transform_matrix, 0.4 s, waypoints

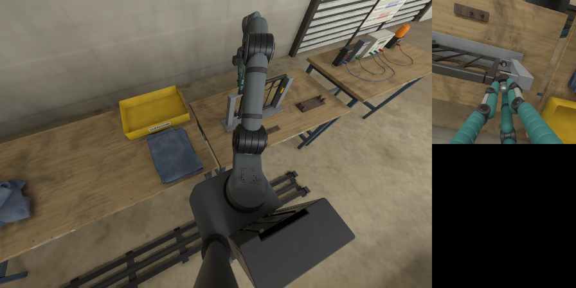R 600 -297 353, 0 0 -100, -83 55 0, 18. Base. Camera 0 141 929, 45 -20 -87, -41 -91 0
matrix: -0.554 -0.833 0.002 0.600 -0.833 0.554 0.003 -0.297 -0.004 0.000 -1.000 0.353; gripper: 0.018
base: 0.000 0.000 0.000

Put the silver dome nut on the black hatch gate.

matrix: -0.991 -0.132 0.003 0.600 -0.132 0.991 0.000 -0.297 -0.003 -0.001 -1.000 0.354; gripper: 0.010
